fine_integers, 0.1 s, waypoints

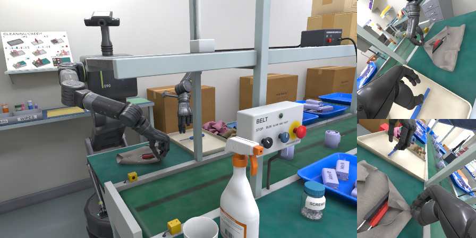R 611 15 36, 0 2 -100, 23 97 2, 0, tips 16 36 123, 23 47 124, 5 43 123, -10 43 56, -22 42 51. L 461 216 71, 1 0 -100, -86 52 -1, 30, tips 15 -25 124, 24 -69 125, 7 -70 125, -10 -40 66, -21 -39 60. Base. Camera 1483 -398 461, -83 48 -27, 51 86 -5
61100,1474,3628,-3668,-31194,-315,0,1558,3557,12304,2307,4661,12429,529,4306,12312,-1033,4320,5601,-2199,4168,5108,46075,21591,7095,-15441,27305,-117,2957,1517,-2473,12426,2387,-6907,12527,669,-6954,12504,-986,-4036,6620,-2135,-3900,5958,0,0,0

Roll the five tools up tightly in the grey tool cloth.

61189,1383,3740,-3677,-31219,-318,0,1659,4858,11851,2087,3989,12123,504,3880,12053,-1047,4349,5586,-2127,4086,5177,45993,20065,7503,-14134,27965,-236,2929,1501,-2546,12440,2391,-6913,12525,672,-6960,12501,-990,-4058,6656,-2144,-3902,5995,33,2,-7
